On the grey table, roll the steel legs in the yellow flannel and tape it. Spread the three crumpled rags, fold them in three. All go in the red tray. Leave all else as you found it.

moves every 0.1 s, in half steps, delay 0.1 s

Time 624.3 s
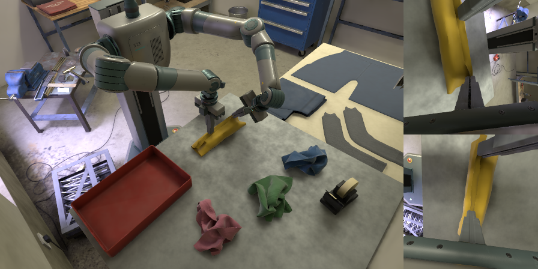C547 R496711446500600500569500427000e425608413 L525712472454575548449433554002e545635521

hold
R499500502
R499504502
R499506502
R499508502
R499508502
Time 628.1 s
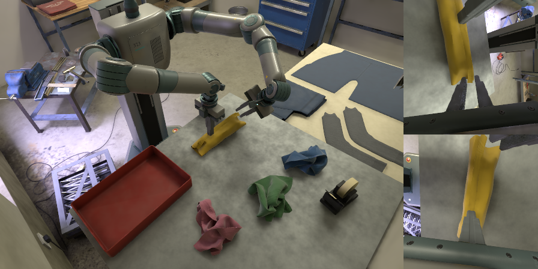C547 R496714446500600500569500428000e426610413 L532705469458580544446440559022e545630522

L580464505465504470500
L580464505465504470500
L579468504465502470500e523448570
L573474505473492470500
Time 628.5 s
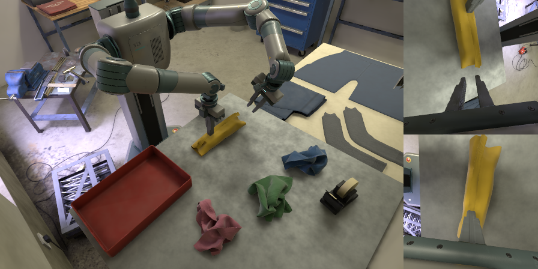C547 R496714446500600500569500428000e426610413 L545699470473592528440462570025e551619534

L566482504480478471500
L560486505486468473500
L560490505487464474500
L559492506487464474500
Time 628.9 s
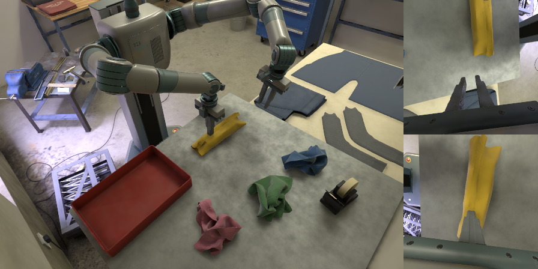C547 R496714446500600500569500428000e426610413 L558695470489599512427484566025e554611546

L559492506487462474503
L559492506487462474500
L559490506487462474500
L558490508487464474500
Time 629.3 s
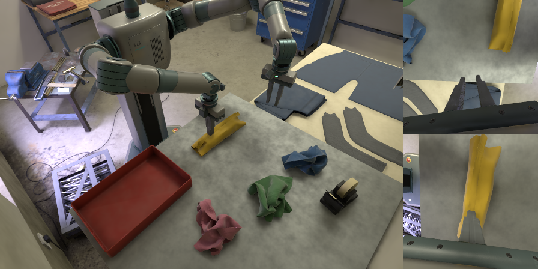C547 R496714446500600500569500428000e426610413 L567694471500600504414498551028e555608551

L556490507487464474500
L558488508487464474500
L558490508489462476500e504504514
L561488508487462474500e510514513
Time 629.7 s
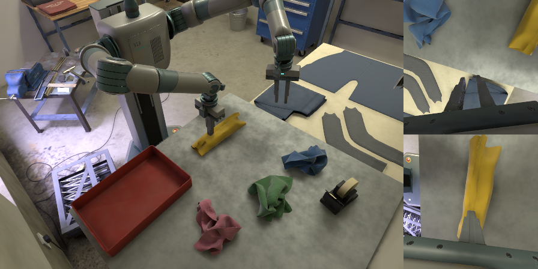C547 R496714446500600500569500428000e426610413 L577693472514599498406514532028e555605555

L559490509487462474500e508514509
L559490509487464474500e503506505
L559488509487464474500e503508503
L558486508487464474500e507518501
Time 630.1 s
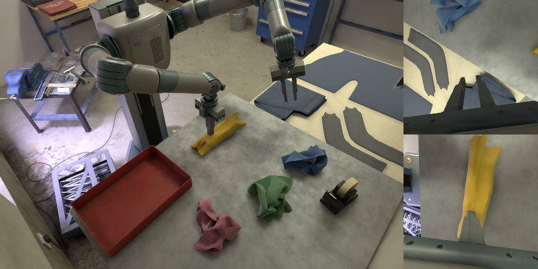C547 R496714446500600500569500428000e426610413 L588692473529596496405529509028e556606558

L558486511487462474503
L558488511488462473500
L558488514488462473500e503516487
L557488512488464473500e506526487
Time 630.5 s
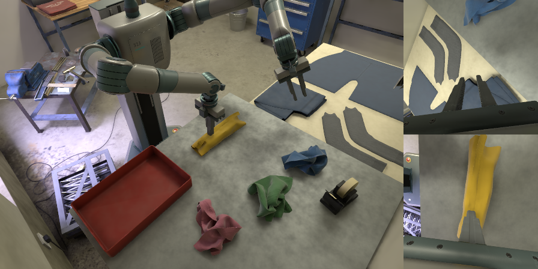C547 R496714446500600500569500428000e426610413 L598690475543590496410542486031e557607559

L557486512487464474500e507528485
L558486514487464474500
L558486514487462474500
L556486514488462473500
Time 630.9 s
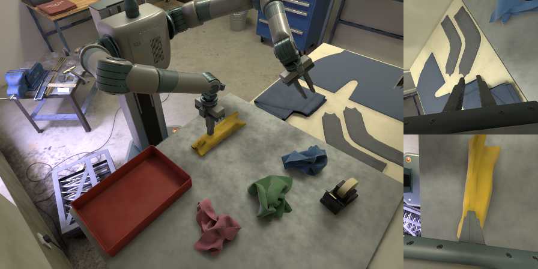C547 R496714446500600500569500428000e426610413 L608688477556583501423553465031e557610558

L556486514488462473500
L556484514488464473500e498526465
L554486513487464474500e501536467
L550488512489466476500e499538469
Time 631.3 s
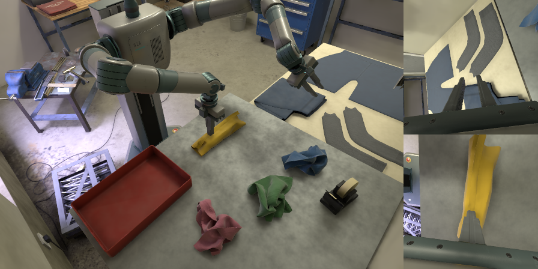C547 R496714446500600500569500428000e426610413 L618686479567574509441560446031e557612553

L544488512489470478500
L535490510493476484500
L524490509494482488500
L512494504496490492500
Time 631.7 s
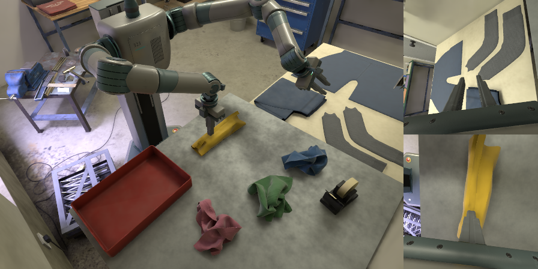C547 R496714446500600500569500428000e426610413 L626685481573567517459562433031e557617549

hold
L500496503
hold
hold
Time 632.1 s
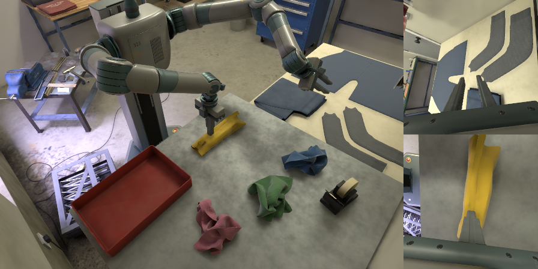C547 R496714446500600500569500428000e426610413 L628684481574564519464562430031e557618548

hold
hold
L496498499
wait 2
R497502500
R499502504 B501500498
R501502506500498500500 L497496500 B501500497
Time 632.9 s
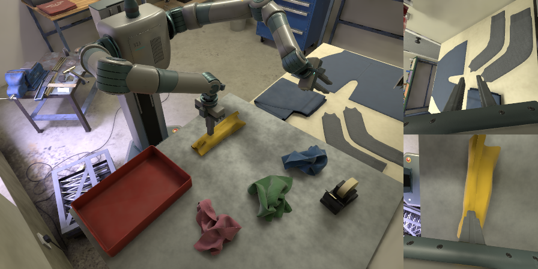C547 R496714446500600500569500428000e426610413 L628684481574564519464562430031e557618548

R502502510 B502501495
R504502514500496500500 B502501493
R506502518500496500500 B503501491
R508502522500496500500 B504500490
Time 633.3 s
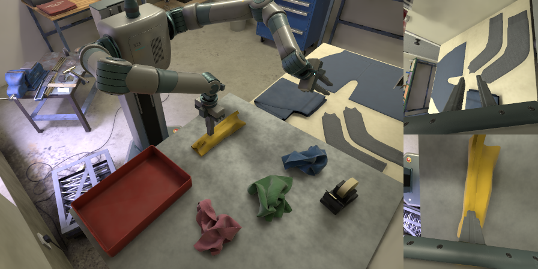C547 R496714446500600500569500427000e426611413 L628684477574564518463562430031e557618545

R510502523500494500500 B505501488
R512502527500494500500 B505501486
R512502530500492500500 B505501485
R514502534500492500500 B506501484
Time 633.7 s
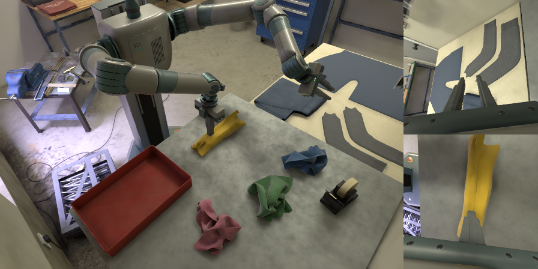C547 R496714445500600500568500427000e425611413 L626684469575564516461562432031e558618539

R514502537500492500500 B506501482
R517502539500490500500 B507502480
R519502543500490500500 B507502480
R521502545500490500500 B508502479
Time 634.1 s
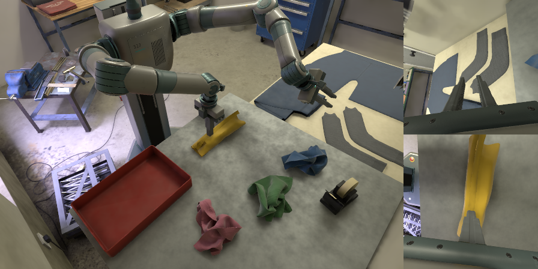C547 R496714445500600500568500427000e425611413 L624684456576564512458562434031e559618530

R521502548500488500500 B508501478
R522502549500488500500e541504525 B508501477
R521502550500488500500 B508502476
R523502552500488500500 B509502475
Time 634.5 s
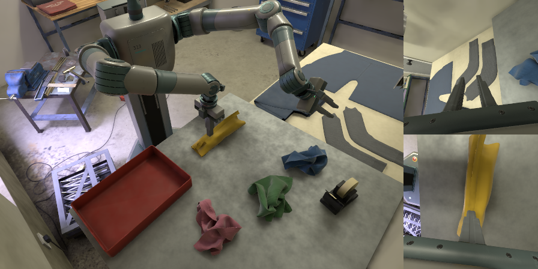C547 R496714445500600500568500427000e424611414 L619684438576564506453562437031e560618515

R523502554500488500500 B509502475
R524502553500488500500 B509502475
R523502554500488500500 B509502475
R525502556500486500500 B509502475
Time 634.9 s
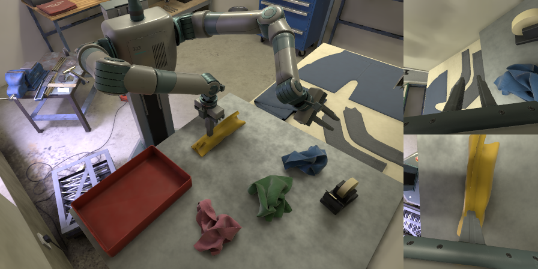C547 R495714444500600500568500427000e424611414 L614684423576564501449562440031e560618504

R525502556500486500500 B509501475
R523502554500486500500 B509502475
R524502553500488500500 B509502475
R523502552500488500500 B509502475
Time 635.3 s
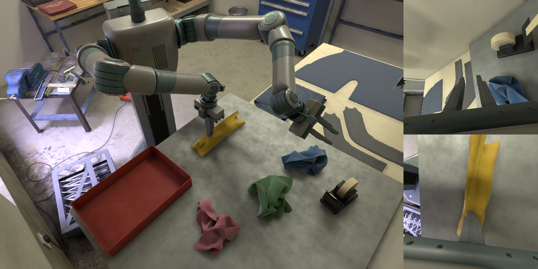C547 R495714445500600500568500427000e424612414 L607684405576564496445562444031e559618491

R524502553500488500500 B508501476
R521502550500488500500e537502524 B508502477
R520502549500488500500 B508502478
R521502548498490499500 B508502478
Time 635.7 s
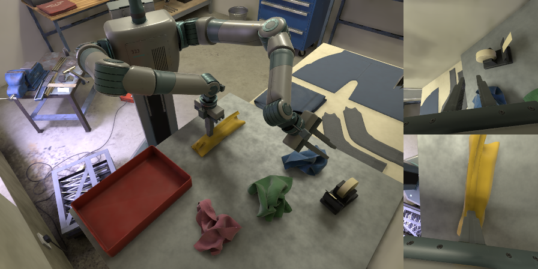C547 R495714445500600501568501427000e423612415 L599684389576564490441562448031e557618478

R521502545500490500500 B507501480
R517502542500490500500 B507501481
R517502539500490500500 B506501482
R515502535500492500500 B506501483
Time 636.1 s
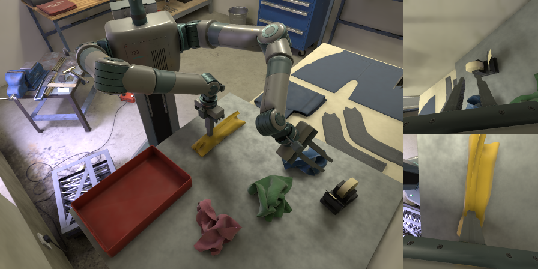C547 R495714445500600500568500427000e423612415 L591684376575564486438562452031e555618467

R514502534500492500500 B505501485
R513502531500492500500 B505501486
R512502527 B504501488
R508502525498494499500 B504501489
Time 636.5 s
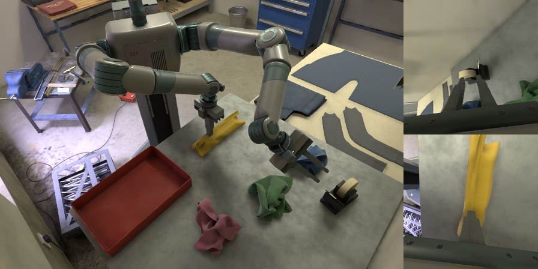C547 R495714445500600501568501427000e423612416 L585684367574564482436562455031e553618459

R507502521 B503501491
R506502518500496500500 B503501493
R504502514 B502501495
R502502510500498500500 B501500497
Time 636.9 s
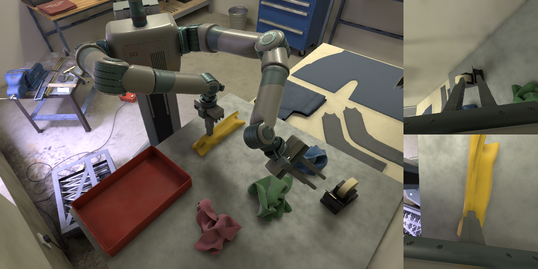C547 R495714445500600500568500427000e423612416 L581684361574564480435562456031e551618454

hold
hold
hold
hold
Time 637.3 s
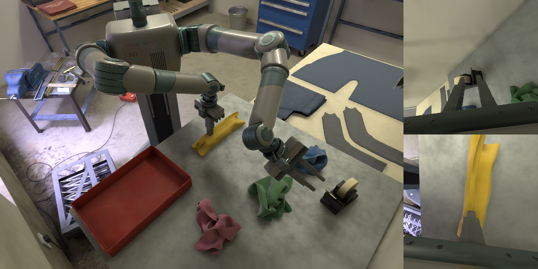C547 R496714445500600500568500427000e423613416 L580684360574564480434562457031e551618453

R497498500 L503504500
L508510499
L520520498
L527526496500500500497
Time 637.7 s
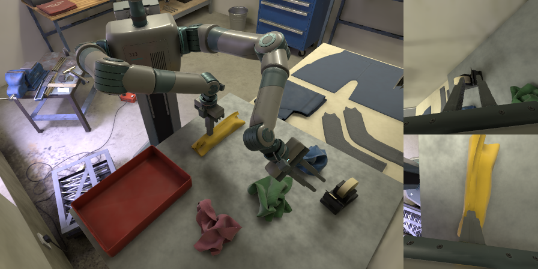C547 R496714445500600500568500427000e423612416 L582686360574564480434562457031e551619453

R499500502 L532530495
L533532493
L533532493498500499500
L535530492498500499496
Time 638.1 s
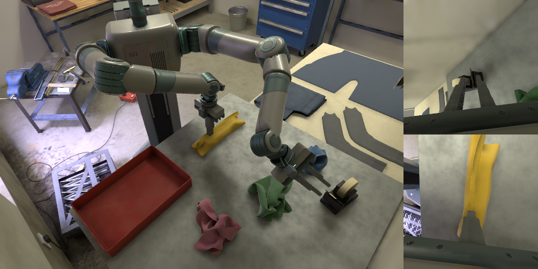C547 R496714445500600500568500427000e423612416 L587692358574565480434562457028e552623452

L532528492
L529524493
L522518495
L514512498
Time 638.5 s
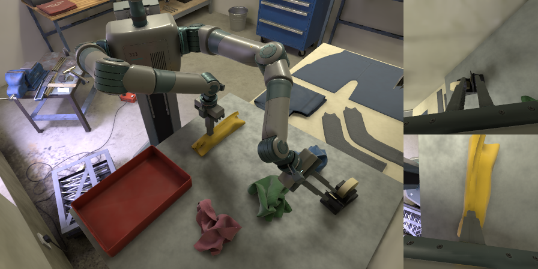C547 R496714445500600500568500427000e423612416 L593696357574564480435562457024e552628451

L507506501
hold
L499498502
hold
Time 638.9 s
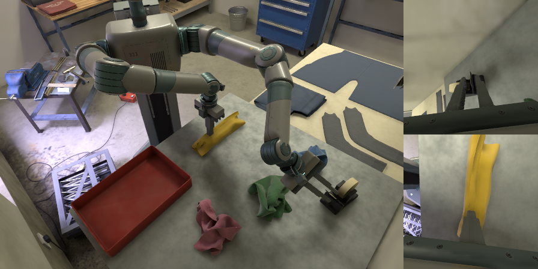C547 R496714445500600500568500427000e423612416 L594698356574564480435562456024e552629451

hold
L499496502500500500489
hold
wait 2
L496498502500500500495
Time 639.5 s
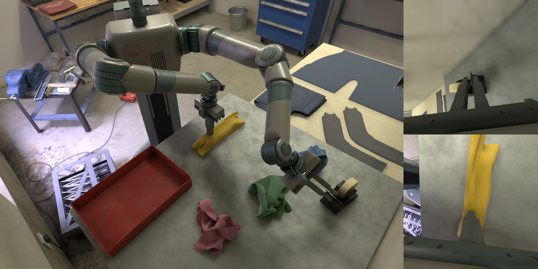C547 R496714445500600500568500427000e423612416 L594697356574564480434562457013e552629451

hold
hold
hold
L497496503500500500494
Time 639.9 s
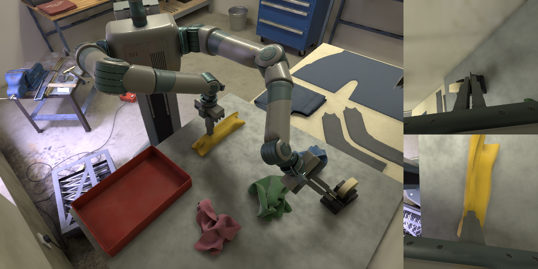C547 R496714445500600500568500427000e423613416 L594698356574564480434562457006e552629451

hold
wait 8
L497494503
L499492504
L499488504
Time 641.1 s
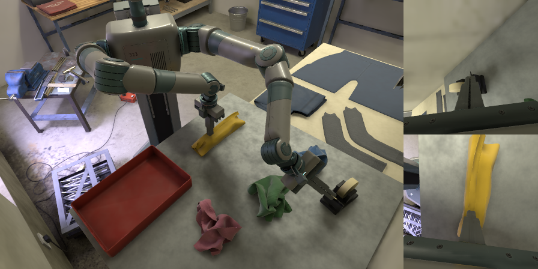C547 R496714445500600500568500427000e423612416 L594697356574564480434562457002e552628452

L499488504
L499486504
L497486503
L496484505
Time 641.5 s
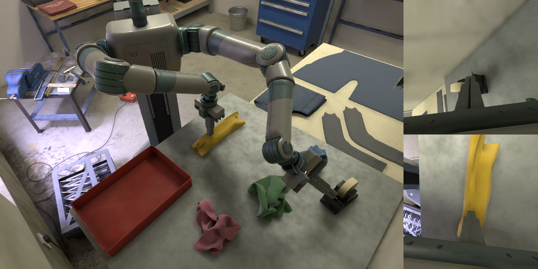C547 R496714445500600500568500427000e423612416 L595697357574565480434562457002e552628452

L496482505
L496480505
R496498502 L496498502
L494502501
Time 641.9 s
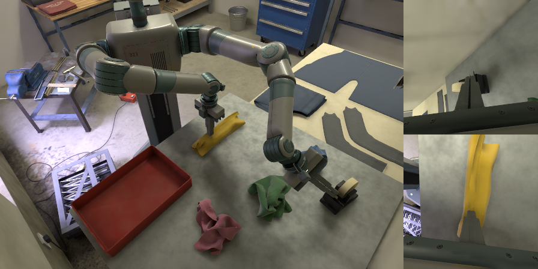C547 R496714445500600500568500427000e423612416 L596695357573565480434561457002e553627453

hold
hold
hold
hold
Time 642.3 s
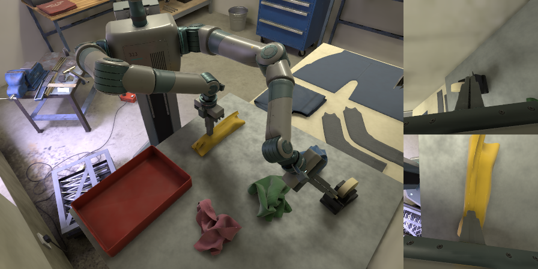C547 R496714445500600500568500427000e423612416 L595696357574564480434562457002e553628452

hold
hold
L497496503495500506500
L500494503492500514500
L502492504487500520500
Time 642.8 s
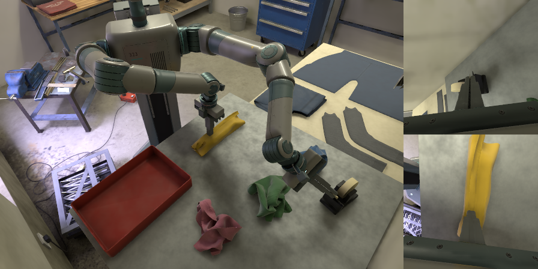C547 R496714445500600500568500427000e423612416 L595696357573565480434561456002e553628453

L503492505485500522500
L502494507484500523500
L501496506484500523500
L502496504484500523500
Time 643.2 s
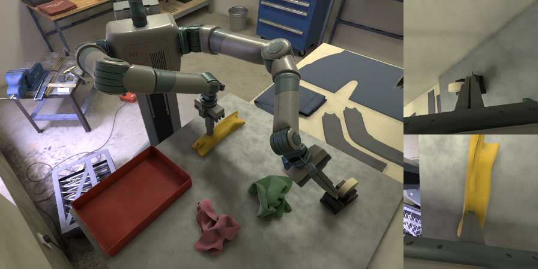C547 R496714445500600500568500427000e423612416 L596696358565571475428549452002e558627458

L502496504484500523500
L503496505484500523500
L503496505484500523500
L503496505484500523500
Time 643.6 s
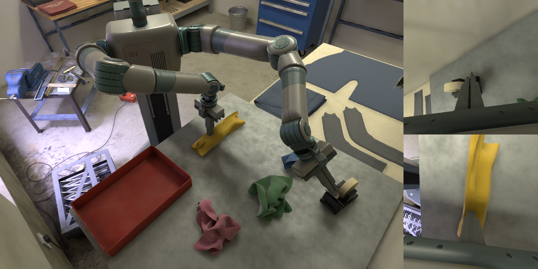C547 R496714445500600500568500427000e423612416 L597696358555577468422535448002e564627464

L502496504484500523500
L501496506483500525500
L502496507483500525500
L502498507484500523500
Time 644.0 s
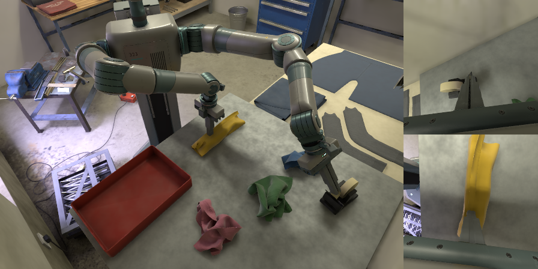C547 R496714445500600500568500427000e423612416 L598695359543581460418517445002e570629471

L503498505484500523500
L503498505484500523500
L502498504484500523500
L502496504486500517500
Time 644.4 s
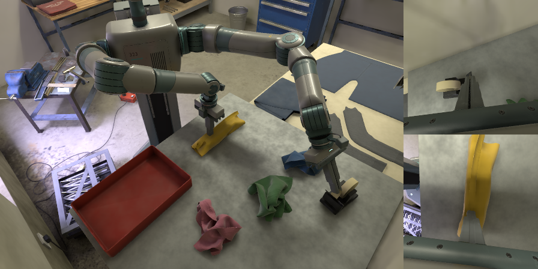C547 R496714445500600500568500427000e423612416 L599696359533582454417503445002e574630476

L500492503
L497490503
L496488502
L496488502
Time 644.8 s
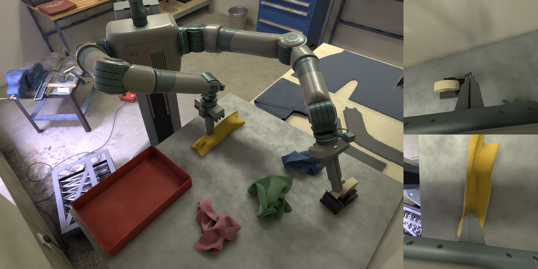C547 R496714445500600500568500427000e423612416 L599695360527582449417493445002e576632479

L499488502
L499486502
L497482503
L496484502
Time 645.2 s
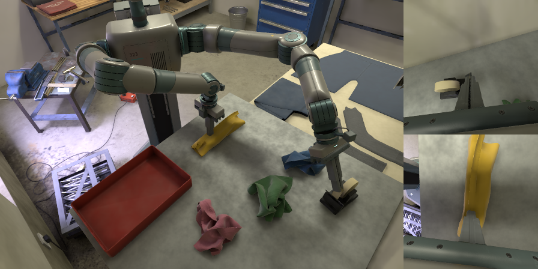C547 R496714445500600500568500427000e423612416 L599694360527582449417493445002e576632479

L496484502
L497486503
L497484503
L497484503
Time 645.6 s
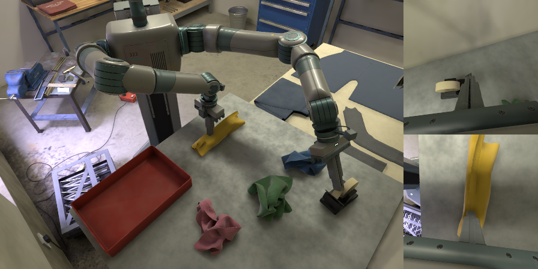C547 R496714445500600500568500427000e423612416 L599692360527582449417493445002e576631479

L497484503
L497488503
L499488502
hold
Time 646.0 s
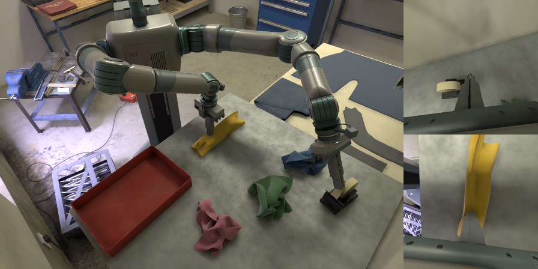C547 R496714445500600500568500427000e423612416 L599691360527582449417493445002e576630480

hold
hold
L491486505
L484472507e497484500
L473456517500502500500
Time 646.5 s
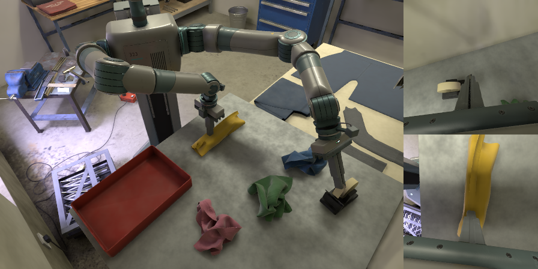C547 R496714445500600500568500427000e423612416 L599689360527582449417493445002e576629480

L464452525500506500500
L453460536500514500500
L445474546502522501500
L439484554502526501500
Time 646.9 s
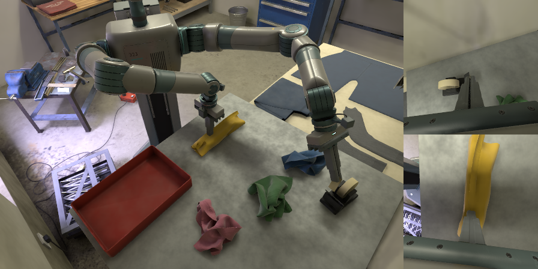C547 R496714445500600500568500427000e423612416 L595683363526581448415493447002e578626484

L438490558502528501500
L435490558500528500500
L434492560500530500500
L434494560502530501500e521506558
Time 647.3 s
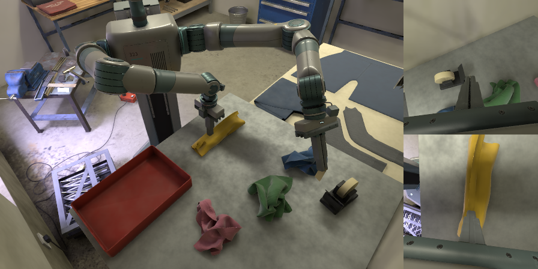C547 R496714445500600500568500427000e423613416 L585681372518582445408494460002e582626494

L434494560502530501500e517502555
L434492560502528501500
L436492561502528501500
L439494556502526501500
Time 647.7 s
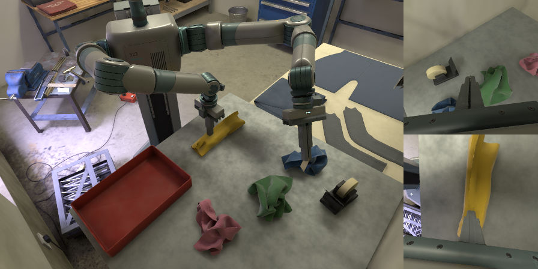C547 R496714445500600500568500427000e423613416 L575680382509582443403494476002e586626504

L447494550500524500500
L456496539500520500500
L466496529500514500500
hold
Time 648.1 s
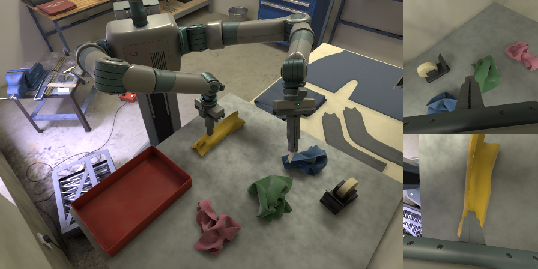C547 R496714445500600500568500427000e423613416 L566680391501582442401494490002e588628512

L488496508
L495496503500502500500
hold
hold
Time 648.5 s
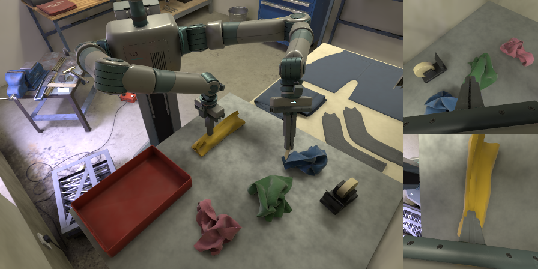C547 R496714445500600500568500427000e423613416 L564679393499582443400494494002e588628513

hold
R497498500
R496498499 B499500502
R494498495500502500500 B499500504
R493498492 B498500505
R492498488500504500500 B498499506
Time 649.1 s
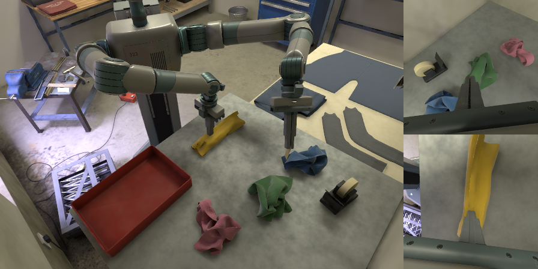C547 R496714446500600500569500427000e423612416 L565679394499582443400494493002e589628515

R488500483500504500500 B497499509
R485498480500506500500 B496499511
R483498476500506500500 B495499512
R483498476500506500500 B495499513
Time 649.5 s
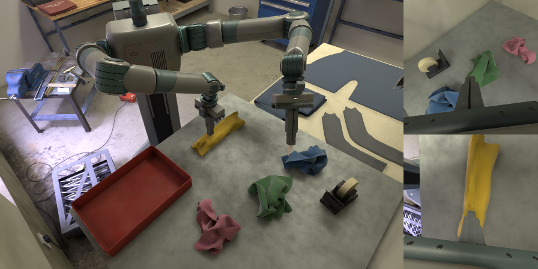C547 R496714446500600500569500427000e423613416 L567679398500582443401494491002e588628519

R480498471498506499500 B495499515
R478500467498508499500 B495499516
R478500464500510500500 B494499518
R476498463500510500500 B493498519
